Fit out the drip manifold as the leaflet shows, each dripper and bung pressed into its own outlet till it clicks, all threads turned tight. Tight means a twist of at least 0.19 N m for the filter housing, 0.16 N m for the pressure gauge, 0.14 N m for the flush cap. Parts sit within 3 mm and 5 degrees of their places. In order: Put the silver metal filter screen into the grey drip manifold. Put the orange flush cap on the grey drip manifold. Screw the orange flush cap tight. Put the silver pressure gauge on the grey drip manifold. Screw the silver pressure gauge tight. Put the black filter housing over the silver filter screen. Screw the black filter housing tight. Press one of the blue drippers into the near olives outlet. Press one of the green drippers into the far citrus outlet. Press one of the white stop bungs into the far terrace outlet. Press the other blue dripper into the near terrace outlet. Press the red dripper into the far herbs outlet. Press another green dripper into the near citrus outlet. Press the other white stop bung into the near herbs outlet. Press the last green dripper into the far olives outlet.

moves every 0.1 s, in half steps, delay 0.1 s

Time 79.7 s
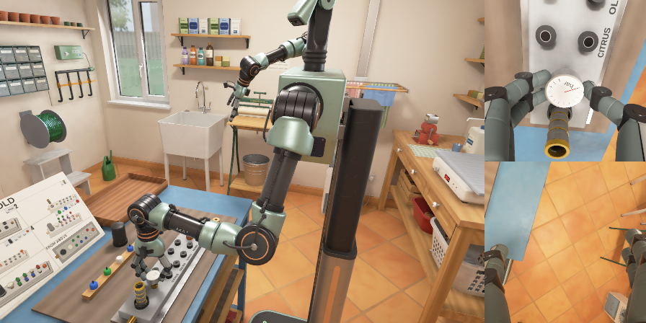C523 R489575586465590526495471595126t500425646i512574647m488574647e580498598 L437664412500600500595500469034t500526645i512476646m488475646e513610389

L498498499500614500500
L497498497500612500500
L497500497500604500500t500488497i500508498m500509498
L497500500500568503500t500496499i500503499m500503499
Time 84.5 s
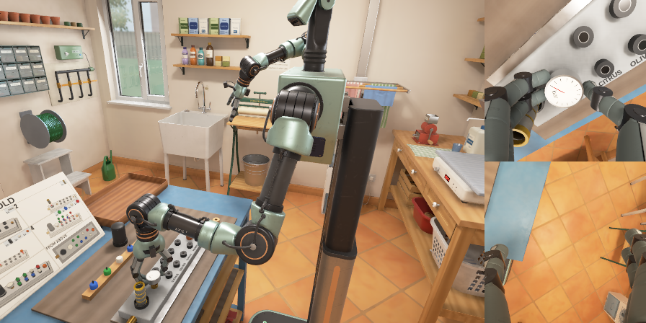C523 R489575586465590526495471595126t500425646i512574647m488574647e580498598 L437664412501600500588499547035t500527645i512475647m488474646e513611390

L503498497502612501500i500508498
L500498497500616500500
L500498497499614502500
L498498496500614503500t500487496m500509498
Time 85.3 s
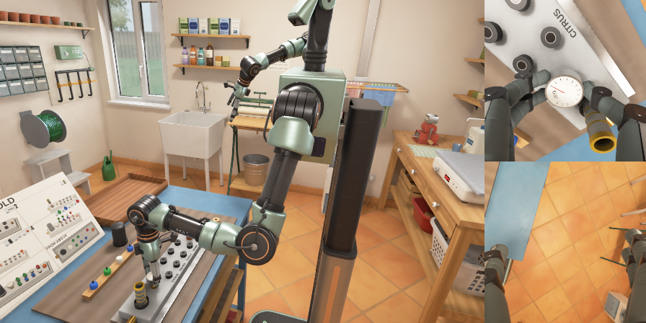C523 R489575586465590526495471595126t500425646i512574647m488574647e580498598 L437664412501600500541500409034t500526645i512476646m488475646e513610389

L496498499502518501500t500501500i500499500m500499500
L497498500499458502500t500502500i500498500m500497500
L497498500499410502500t500502500i500497500m500497500
L502498501500390500500m500498500
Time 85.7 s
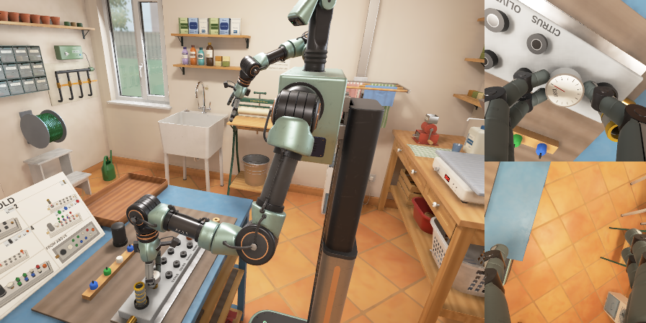C523 R489575586465590526495471595126t500425646i512574647m488574647e580498598 L437664412500600500524500403037t500528645i512475646m488473646e513610389

L504498501501386498500
L504498501500386500500
L503498500500386500500
L503498500500386500500
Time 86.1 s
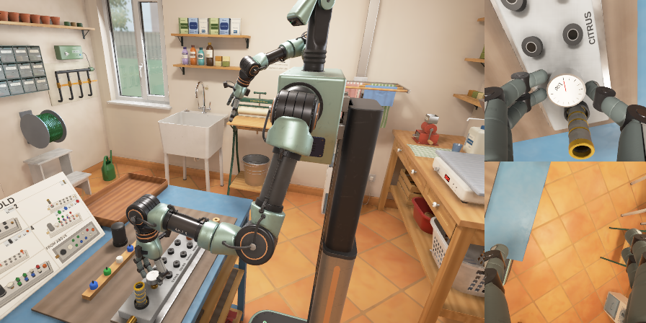C523 R489575586465590526495471595126t500425646i512574647m488574647e580498598 L436664412500600500587500451041t500530645i512473646m488472646e513610389

L503498500500386500500
L500500500500386500500i500499500
L500500500500394500500t500496500i500504500m500503500
L501498498500432500500t500495500m500504500
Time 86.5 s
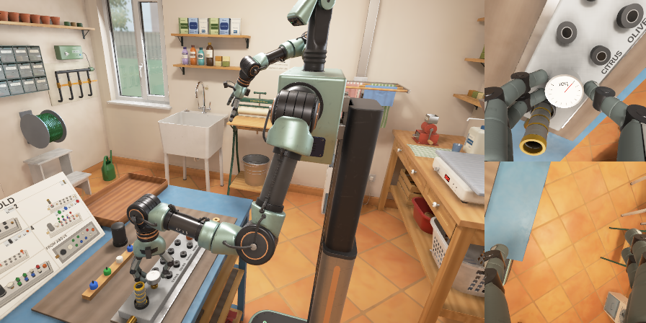C523 R489575586465590526495471595126t500425646i512574647m488574647e580498598 L437664412500600500595500532041t500530645i512472646m488472646e513611390

L503498500500472500500t500495500i500504500
Lt500501500i500501500m500499500
Lt500494498i500504499m500504499
Lt500488496i500509498m500509498
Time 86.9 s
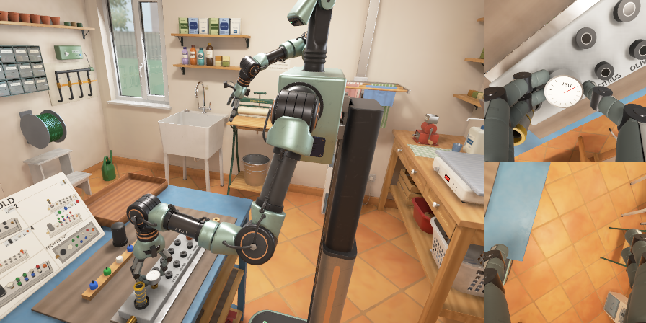C523 R489575586465590526495471595126t500425646i512574647m488574647e580498598 L437664412500600500581500559035t500527645i512475646m488473646e513611390

Lt500483495i500513497m500513497
L501498498500508500500t500484495
L503498497500546500500t500484495i500512496m500512497
L503498497500588500500m500512497
L503498497502610501500
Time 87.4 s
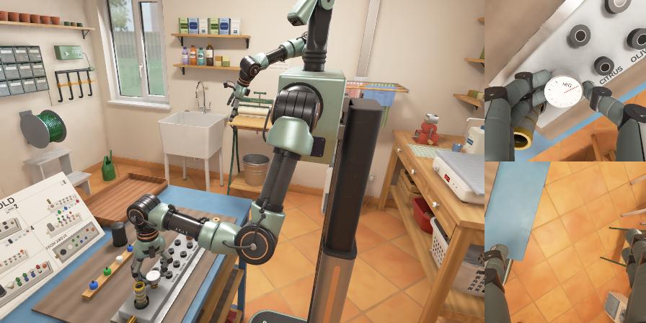C523 R489575586465590526495471595126t500425646i512574647m488574647e580498598 L437664412500600500592500540033t500526645i512476646m488474646e513611390

L503498497502616501500
L500498497500614500500
L500498497500614500500
L498498496502614501500
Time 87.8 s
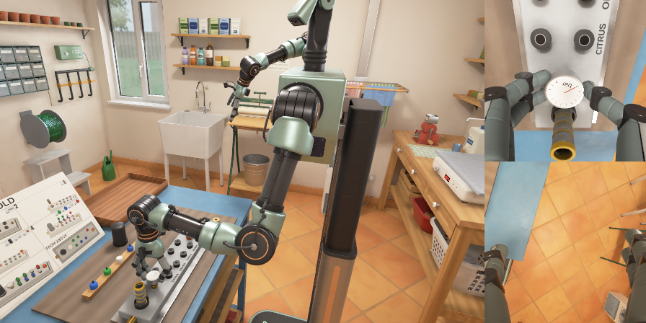C523 R489575586465590526495471595126t500425646i512574647m488574647e580498598 L437664412501600500592499460033t500526645i512476646m488475646e513611389

L497498497502616501500
L497498497500614503500
L496498499500608503500t500488497i500509498m500509498
L496498499500566500500t500496499i500503499m500503499
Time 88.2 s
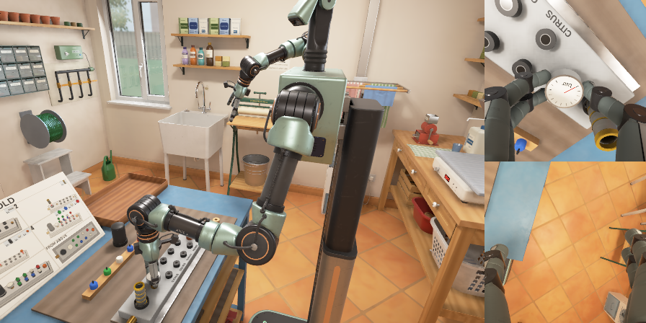C523 R489575586465590526495471595126t500425646i512574647m488574647e580498598 L437664412500600500532500405033t500526645i512476646m488475646e513610389

L497498500500518500500t500501500i500499500m500499500
L497498500500458500500t500502500i500498500m500498500
L497498500500412500500t500502500i500497500m500497500
L503498500500390500500
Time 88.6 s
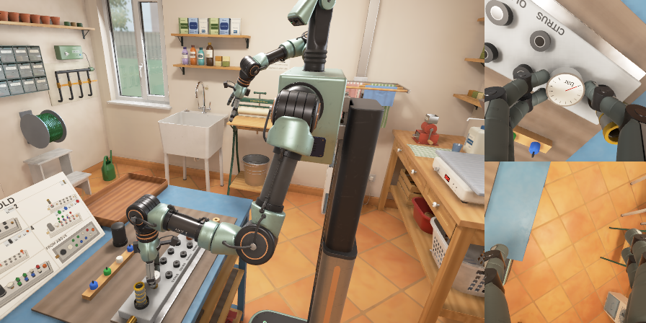C523 R489575586465590526495471595126t500425646i512574647m488574647e580498598 L436664412501600500533500406038t500529646i512474646m488473646e512610389

L504498501500388500500m500499500
L504498501500386500500
L503498500500386500500
L503500500500386500500
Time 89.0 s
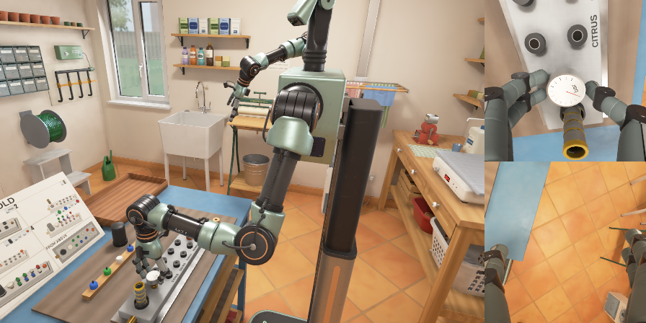C523 R489575586465590526495471595126t500425646i512574647m488574647e580498598 L437664412501600500592500461041t500530646i512473646m488472646e512610389

L502500501500386500500i500499500
L502498501500386500500
L501498498500392500500t500496500i500504500m500504500
L501498498500432500500t500495500
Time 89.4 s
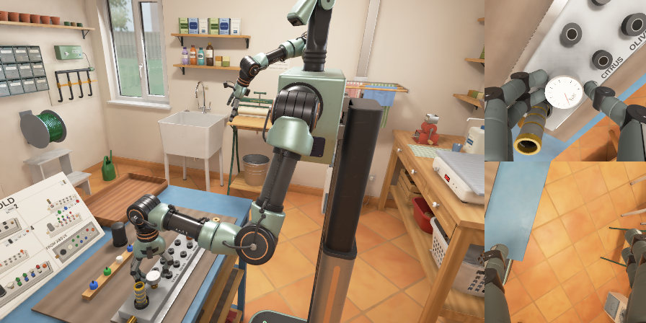C523 R489575586465590526495471595126t500425646i512574647m488574647e580498598 L437664412500600501591500541041t500530645i512472646m488472646e513611390

L501498498500476500500t500495500i500505500m500504500
L503498500500494500500t500499500i500500501m500500501
L503498500500506500500t500493498i500504499m500505499
L501500498500546500500t500487496i500509497m500510497
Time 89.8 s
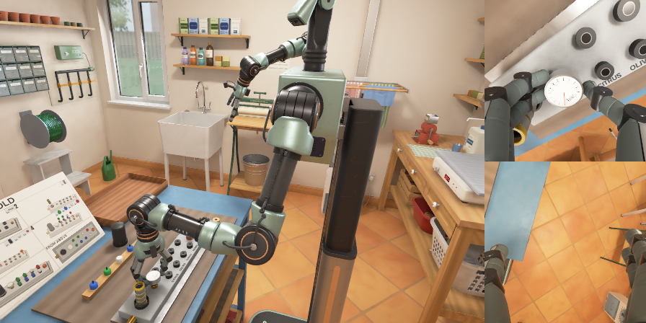C523 R489575586465590526495471595126t500425646i512574647m488574647e580498598 L437664412500600500581500559037t500527646i512474647m488473647e513610389

L501500498500588500500t500483494i500513496m500514496
L501498498500610500500
L501498498502612501500t500483495i500513497
L500498497502614501500
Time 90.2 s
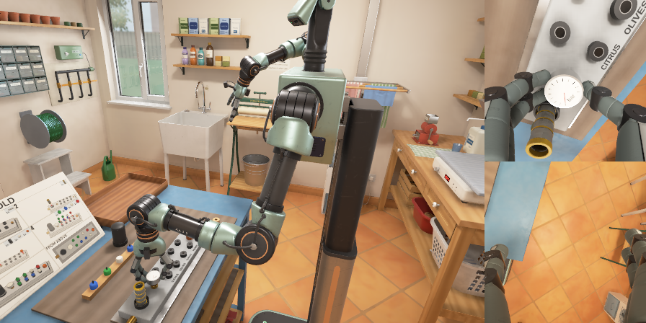C523 R489575586465590526495471595126t500425646i512574647m488574647e580498598 L437664412501600500600499501033t500526645i512476646m488475646e513611390

L500498497500618503500
L500498497499616502500
L497498497500614500500
L497498497500614500500
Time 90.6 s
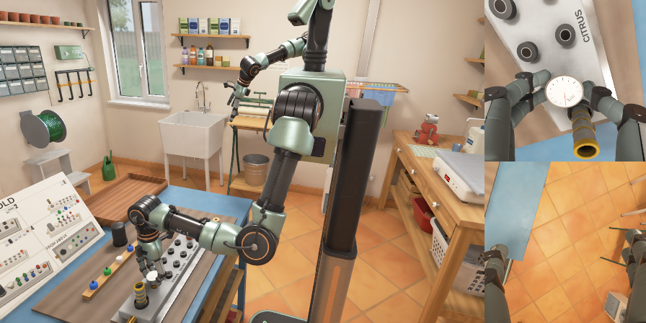C523 R489575586465590526495471595126t500425646i512574647m488574647e580498598 L437664412500600500567500425033t500526645i512476647m488475646e513611389

L497498497502604501500t500487496i500509497m500509498
L497498500502568501500t500495499i500503499m500503499
L497498500502520501500t500501500i500499500m500499500
L497498500499458502500t500502500i500498500m500498500
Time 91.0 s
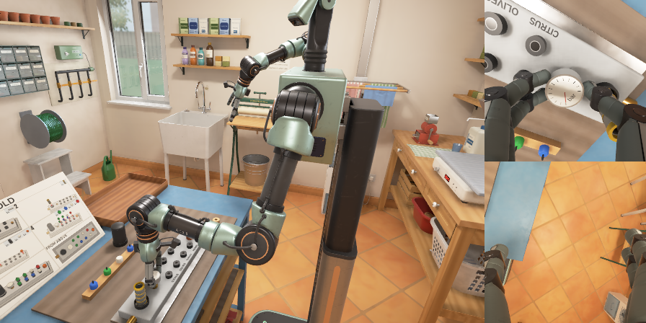C523 R489575586465590526495471595126t500425646i512574647m488574647e580498598 L437664412501600500513500401035t500527646i512476647m488475646e513610389

L500498500499412502500t500503500i500497500m500496500
L502498501500392500500i500497500m500497500
L503498500501386498500i500498500m500499500
L503498500500386500500
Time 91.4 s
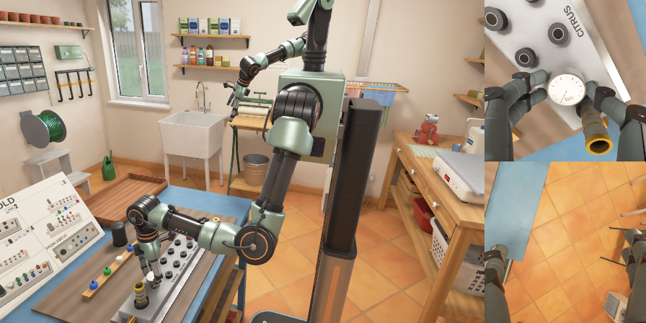C523 R489575586465590526495471595126t500425646i512574647m488574647e580498598 L436664412500600500568500427042t500531646i512473647m488471646e513610389

L504498498500388500500
L504500501500388500500
L502500501500386500500i500498500
L500498500500386500500m500499500
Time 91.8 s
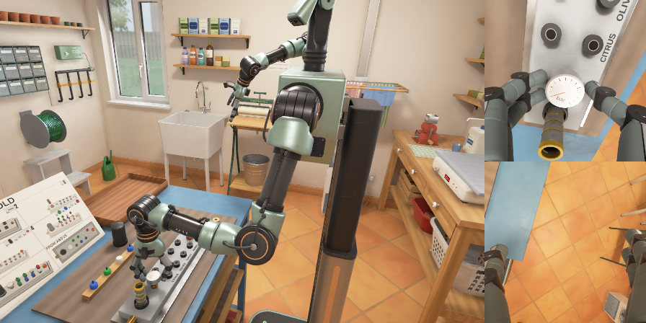C523 R489575586465590526495471595126t500425646i512574647m488574647e580498598 L437664412500600500600500501042t500531646i512472647m488471646e513610389

L501498498500394500500t500495500i500505500m500504500
L501498498500430500500t500494500m500505500
L503498500500474500500t500494500
Lt500499500i500506500m500499500
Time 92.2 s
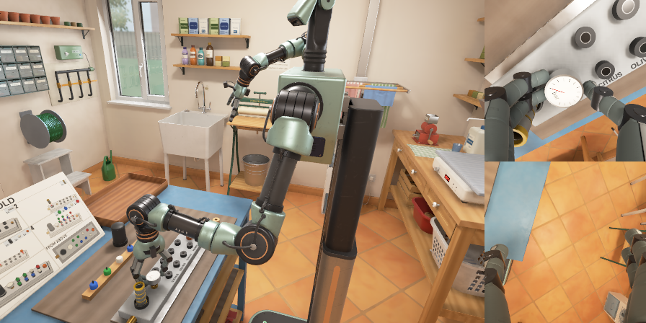C523 R489575586465590526495471595126t500425646i512574647m488574647e580498598 L437664412500600500581500558036t500528646i512475647m488473647e513611390

L503500500500508500500t500493498i500505499m500505499
L501500498500546500500t500487496i500509497m500510497
L501498498500588500500
L503498497502608501500
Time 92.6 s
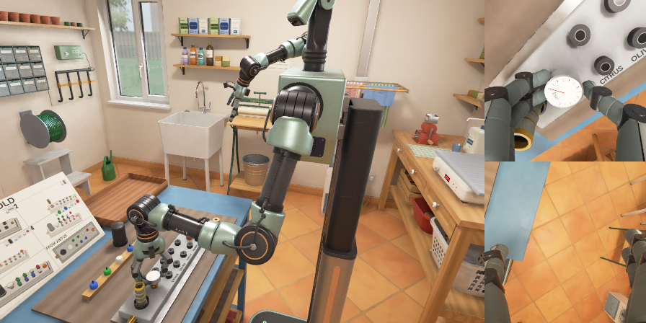C523 R489575586465590526495471595126t500425646i512574647m488574647e580498598 L437665412501600500592499540034t500526646i512476647m488474646e513611390

L501498498502614501500
L500498497502616501500t500487496i500509497m500509498
L500498497500614500500
L500498497499614502500t500485495i500510497m500510497
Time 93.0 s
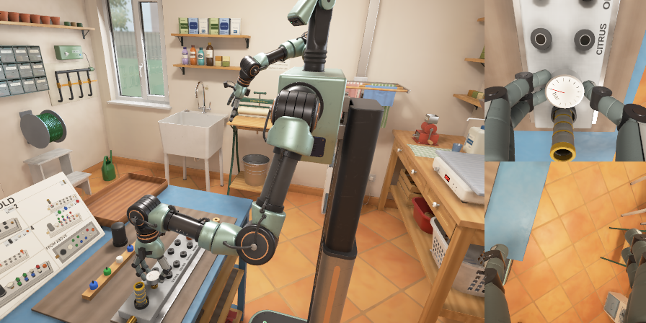C523 R489575586465590526495471595126t500425646i512574647m488574647e580498598 L437665412501600501591500459034t500526646i512476646m488475646e513610389

L498498499500614503500t500483494i500511496m500511497
L497498497502612501500i500512496m500512497
L497498497502606501500t500487496i500509498m500509498
L497496500500568500500t500496499i500503499m500503499
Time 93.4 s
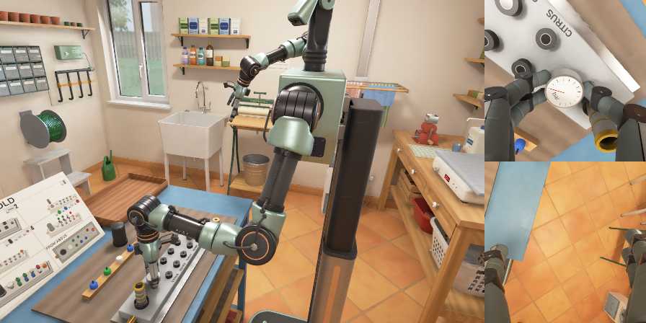C523 R489575586465590526495471595126t500425646i512574647m488574647e580498598 L437665412501600500532500405033t500526645i512476646m488475646e513610389

L497496500500518500500t500501500i500499500m500499500
L497498500500458500500t500502500i500498500m500498500
L500498500499412502500t500503500i500497500m500496500
L503498500500392500500i500497500m500497500
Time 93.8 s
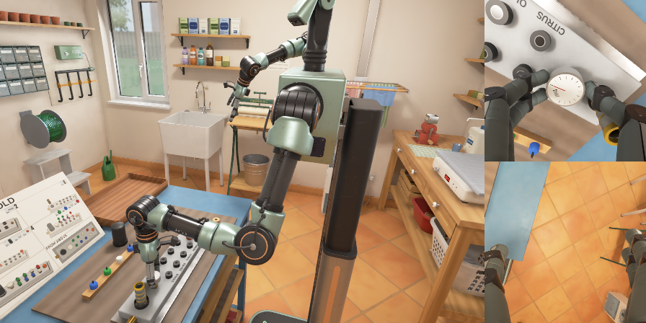C523 R489575586465590526495471595126t500425646i512574647m488574647e580498598 L436665412501600500534500406038t500529646i512474647m488473646e512610389

L504498501500386500500i500498500m500499500
L503498500500388500500
L503498500500388500500i500499500
L503500500500386500500i500499500
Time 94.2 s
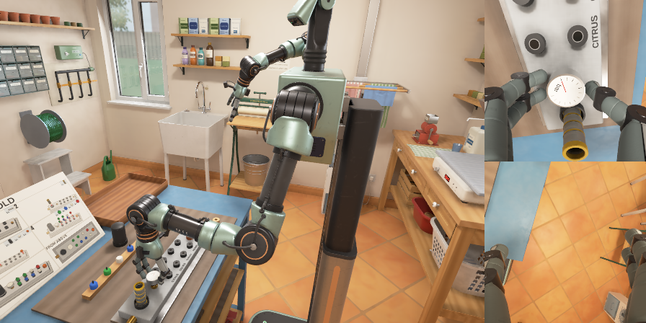C523 R489575586465590526495471595126t500425646i512574647m488574647e580498598 L437664412500600500592500460042t500531646i512472647m488471646e513611390

L503500500500386500500
L500498500500386500500i500499500m500499500
L500498500500394500500t500495500i500504500m500504500
L501498498500432500500i500505500
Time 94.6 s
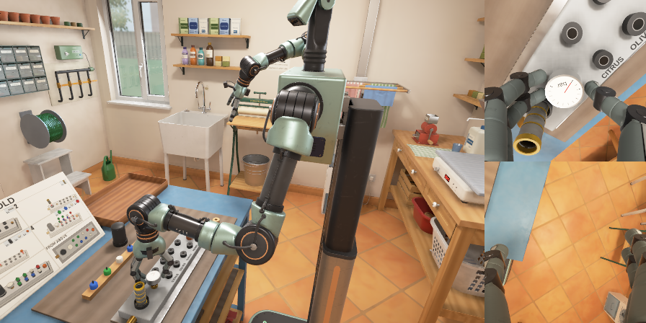C523 R489575586465590526495471595126t500425646i512574647m488574647e580498598 L436664412500600500591500541042t500531646i512471647m488471646e513611390

L503498500500474500500t500495500i500505500m500505500
Lt500500499i500505500m500499500
Lt500496498i500503499m500503499
Lt500489497i500507498m500508498
Lt500484496i500510497m500512497
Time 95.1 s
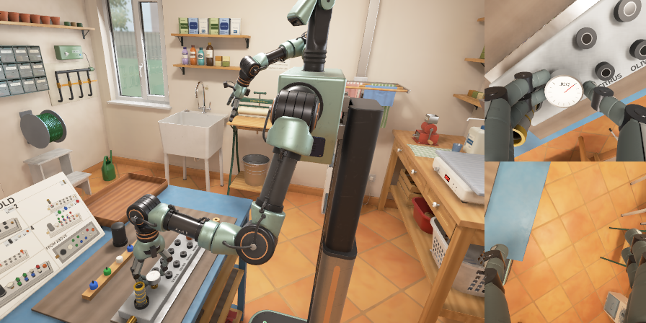C523 R489575586465590526495471595126t500425646i512574647m488574647e580498598 L437665412500600500581500559034t500526645i512476647m488473646e513611390

Lt500488497i500508498m500509498
Lm500510498
L503498497i500509498
Lt500489497
L503496497
Lt500488496i500510497m500511497
Lt500487496
Lt500485495i500512496m500513496
L504498498500524500500t500484495
L503498497500570500500
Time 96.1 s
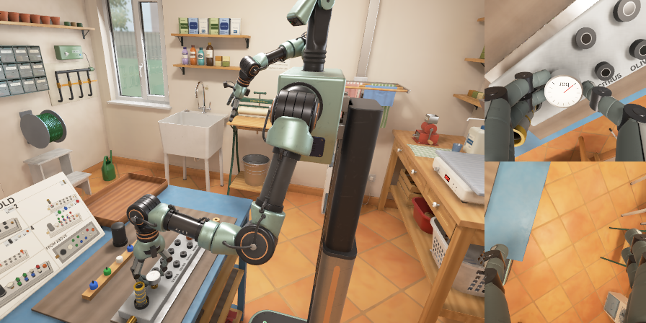C523 R489575586465590526495471595126t500425646i512574647m488574647e580498598 L437665412500600500581500559034t500526645i512476647m488474646e513611390

L503496497500602500500
L503496497502614501500
L501498496502616501500
L501498496500614503500
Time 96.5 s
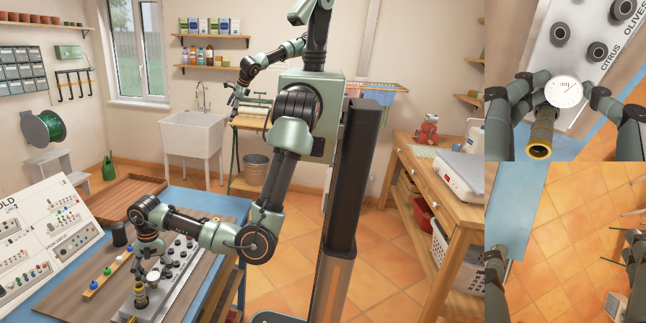C523 R489575586465590526495471595126t500425646i512574647m488574647e580498598 L437665412501600500600499499033t500526645i512476646m488474646e513611389

L500496497499612502500
L498496496500612500500
L497498497500616500500
L497498497502614501500
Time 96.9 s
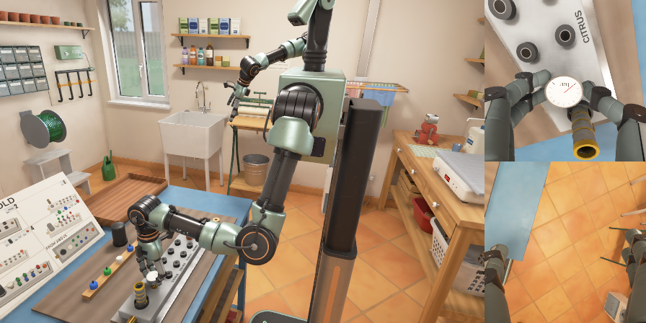C523 R489575586465590526495471595126t500425646i512574647m488574647e580498598 L437665412501600500567499426033t500526645i512476646m488474646e513610389

L497496497502588501500t500492498i500506499m500506499
L497496500502544501500t500499500i500500501m500500501
L497496500500488503500t500502500i500499500m500499500
L497498500499432502500t500503500i500498500m500498500
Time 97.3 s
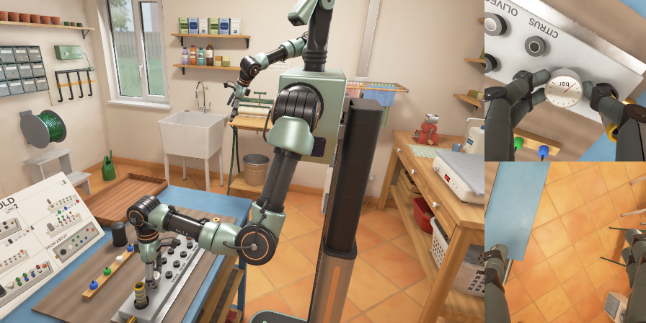C523 R489575586465590526495471595126t500425646i512574647m488574647e580498598 L437665412501600500513500401035t500526646i512476647m488473647e513610389

L500498500500398500500i500497499m500497499
L503498500500388500500m500498500
L504500501500386500500
L504500501500388500500
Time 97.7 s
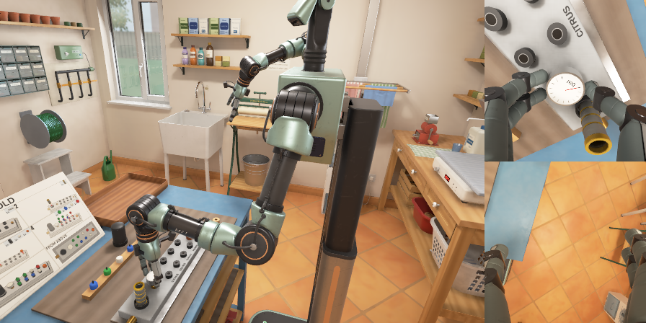C523 R489575586465590526495471595126t500425646i512574647m488574647e580498598 L436664412500600500568500427041t500530646i512473646m488471646e513610389

L503498500500386500500m500501500
L503498500500388500500i500499500
L502498501500386500500t500501500
L502498501500388500500i500499500m500499500
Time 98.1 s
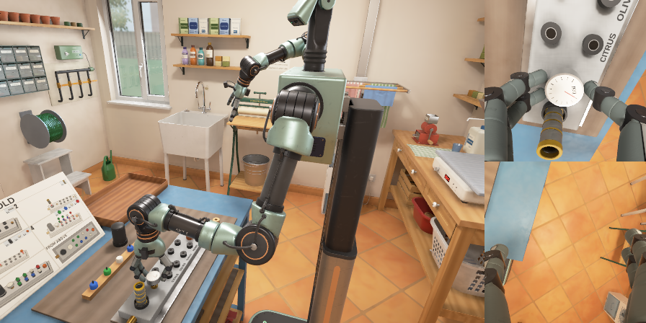C523 R489575586465590526495471595126t500425646i512574647m488574647e580498598 L437664412500600500600500502041t500530646i512472646m488471647e513611389

L500498500500412500500t500495500i500504500m500505500
L501498498502456501500
L501498498502486501500t500495500i500504500m500505500
L503500500500498500500t500499500i500499500m500501500
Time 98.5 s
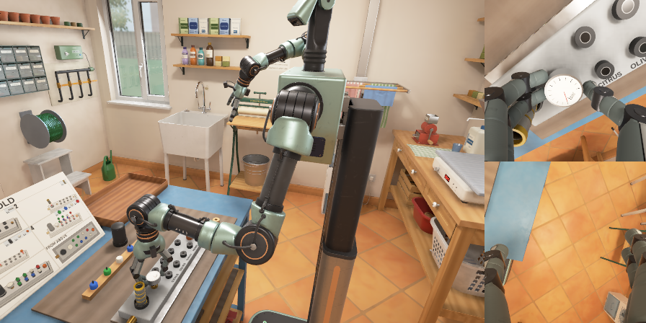C523 R489575586465590526495471595126t500425646i512574647m488574647e580498598 L437664412500600500582500558037t500527646i512474646m488473647e513611389

L503500500500524500500t500493498i500504499m500505499
L503498497500570500500t500487496i500509498m500510497
L503498497500602500500t500483494i500513497m500514496
L503498497500612500500
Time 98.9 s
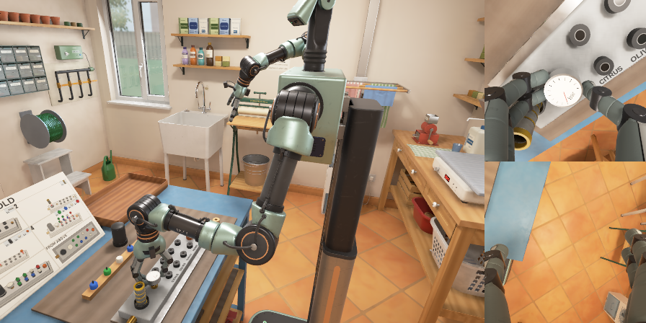C523 R489575586465590526495471595126t500425646i512574647m488574647e580498598 L437664412500600500592500539035t500526645i512474646m488473647e513611389

L500498497500614500500t500483494m500514496
L500498497502616501500i500512497
L500498497502616501500
L500498497500612503500
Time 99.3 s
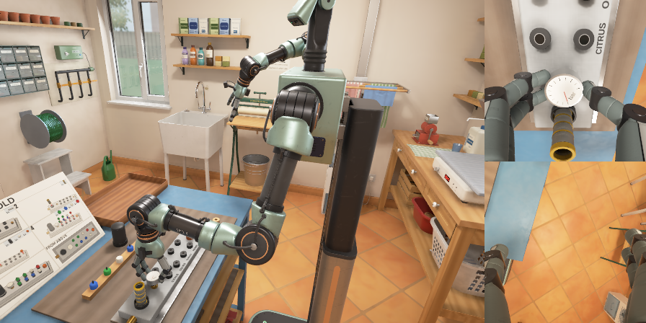C523 R489575586465590526495471595126t500425646i512574647m488574647e580498598 L437665412501600500591500459033t500525645i512476646m488474646e513610389

L498498499499612502500
L498498499500614500500
L497498500500590500500t500491498i500506499m500507499
L497498500502546501500t500499500i500500501m500500501
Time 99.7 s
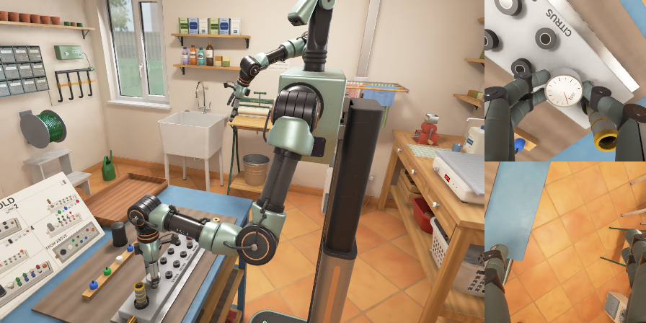C523 R489575586465590526495471595126t500425646i512574647m488574647e580498598 L437665412500600500532500405033t500525645i512476646m488474646e513610389

L499498502502488501500t500501500i500499500m500498500
L500498500500432500500t500502500i500497500m500497500
L500500500500398500500t500502499i500497499m500497499
L503500500500388500500m500498500
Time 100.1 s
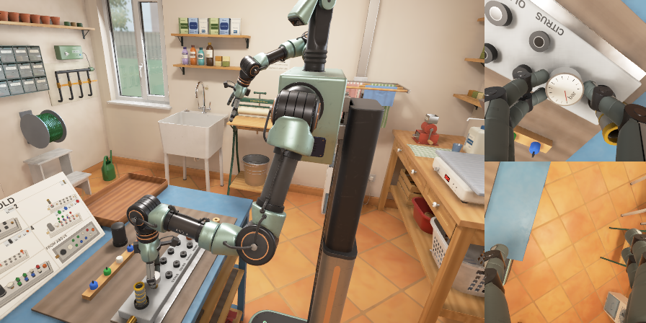C523 R489575586465590526495471595126t500425646i512574647m488574647e580498598 L437664412500600500534500406038t500528646i512474647m488473647e513610389

L504498501500386500500
L504498501500386500500
L503498500500384500500
L503498500500386500500
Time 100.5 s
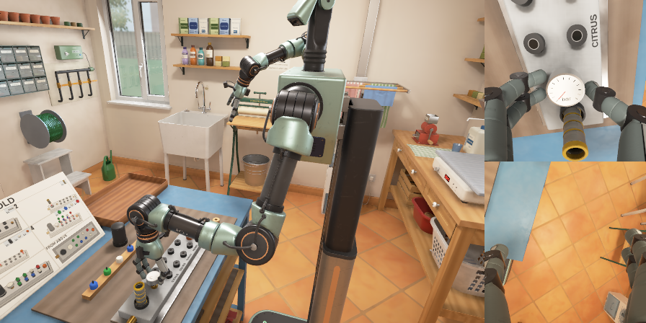C523 R489575586465590526495471595126t500425646i512574647m488574647e580498598 L437665412500600500592500460041t500530645i512472646m488471647e513611389

L502498501500388500500t500501500
L502498501500386500500
L500498500500412500500t500496501i500504501m500505500
L501498498500456500500t500496501
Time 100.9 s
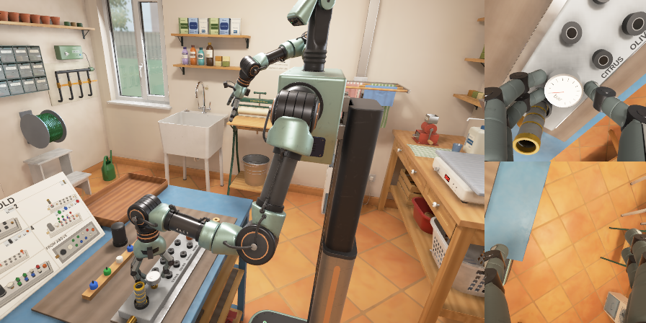C523 R489575586465590526495471595126t500425646i512574647m488574647e580498598 L437665412500600500591500541042t500530645i512471646m488470647e513611390

L501498498500486500500i500504501m500505500
Lt500500499i500506500m500501500
L503500500500524500500t500495499i500504499m500504499
L504500498502570501500t500489497i500507498m500508498
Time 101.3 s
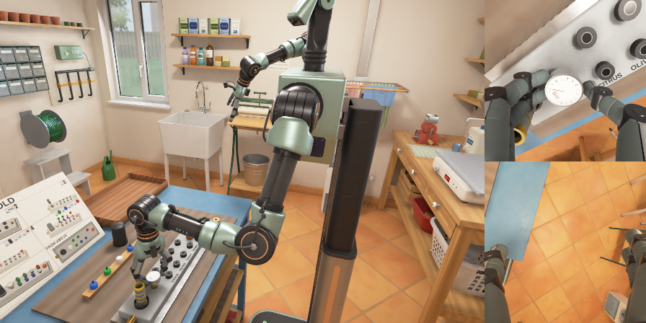C523 R489575586465590526495471595126t500425646i512574647m488574647e580498598 L437664412500600500581500559037t500528646i512475647m488473647e513611390

L504500498502602501500t500483495i500511496m500513496
L503498497500614500500t500483494i500513495m500513496
L503498497500614500500m500514496
L500498497500614500500i500513496
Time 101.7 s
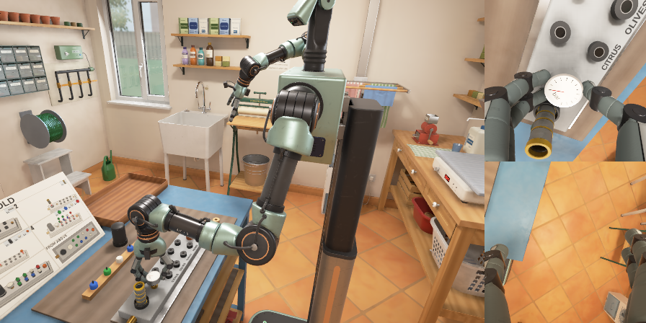C523 R489575586465590526495471595126t500425646i512574647m488574647e580498598 L437665412500600500600500500033t500526645i512476647m488474647e513611389

L500498497500614500500
L500498497500614500500t500483495
L498498499502614501500
L498498499502616501500
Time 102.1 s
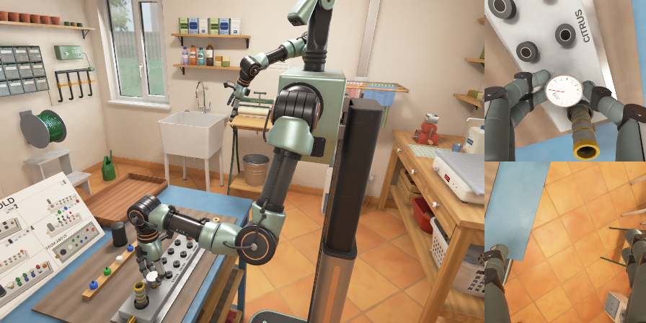C523 R489575586465590526495471595126t500425646i512574647m488574647e580498598 L437665412501600500567500426033t500526645i512476646m488475646e513610389

L498498499502592501500t500491498i500506499m500507499
L498498499500544500500t500499500i500499500m500499500
L500498500499486502500t500501500i500498500m500498500
L500498500499432502500t500503500i500497500m500497500
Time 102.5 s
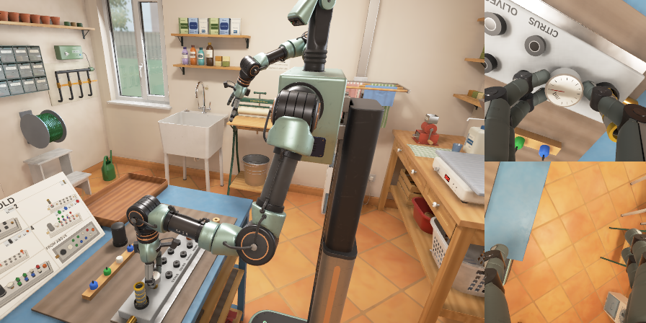C523 R489575586465590526495471595126t500425646i512574647m488574647e580498598 L437665412501600500512500401035t500526646i512475647m488474647e513610389

L502500501500398500500
L503498500501386498500
L503498500500386500500
L503498500500386500500
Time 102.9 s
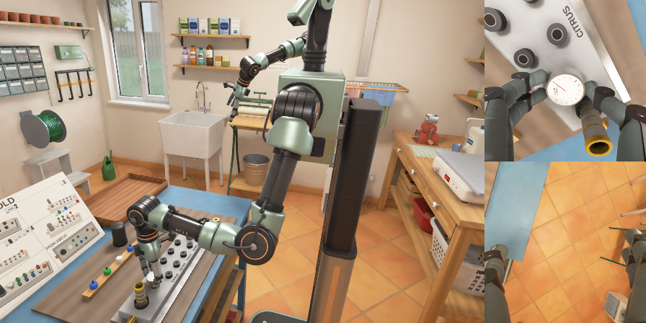C523 R489575586465590526495471595126t500425646i512574647m488574647e580498598 L437665412500600500568500427041t500530646i512472647m488472647e513610389

L504498501500386500500i500499500
L503498500500388500500
L502500501500384500500i500499500m500499500
L500500500500386500500t500501500
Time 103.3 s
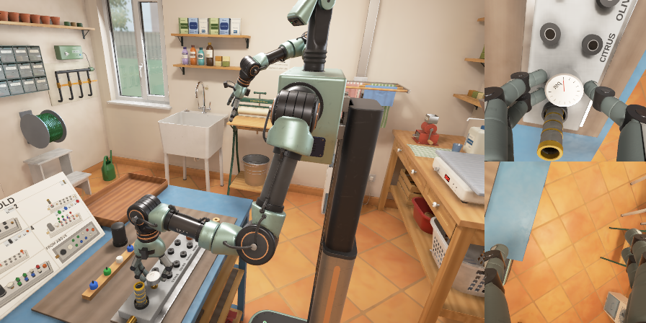C523 R489575586465590526495471595126t500425646i512574647m488574647e580498598 L437665412500600500600500501041t500530646i512472647m488472647e513611389

L501498498500412500500t500495500i500505500m500505500
L501498498500454500500
Lt500495500i500505500m500505500
Lt500499500i500501500m500501500
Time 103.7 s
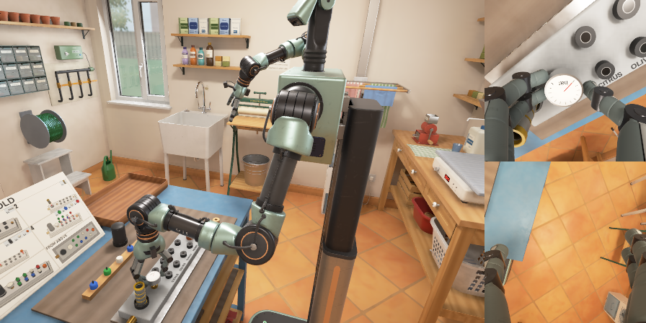C523 R489575586465590526495471595126t500425646i512574647m488574647e580498598 L437665412500600500581500558036t500527646i512474647m488473647e513611390

Lt500493497i500505498m500506498
Lt500486496i500510497m500511497
Lt500483494i500513496m500514496
L503498500500524500500
L503498500500568500500t500483494
